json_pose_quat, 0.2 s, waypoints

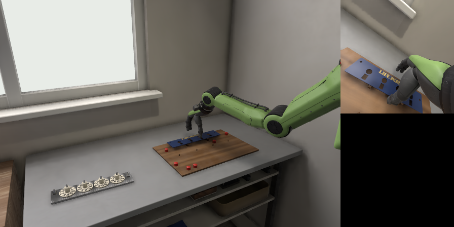R 671 -334 57, 0 0 -100, 90 -44 0, 80, tips 15 1 124, 24 94 125, 6 98 125, -10 40 66. Base. Camera 129 596 538, 56 -76 -34, -81 -59 -1
{"arm": {"position": [0.671, -0.334, 0.057], "rotation": [0.001, -0.850, -0.527, 0.002], "gripper": 0.080, "thumb": [0.015, 0.001, 0.124], "index": [0.024, 0.094, 0.125], "middle": [0.006, 0.098, 0.125], "ring": [-0.010, 0.040, 0.066]}, "base": [0.000, 0.000, 0.000]}

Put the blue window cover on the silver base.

{"arm": {"position": [0.672, -0.333, 0.039], "rotation": [-0.003, -0.845, -0.534, 0.000], "gripper": 0.074, "thumb": [0.015, 0.004, 0.124], "index": [0.024, 0.090, 0.125], "middle": [0.006, 0.093, 0.125]}}
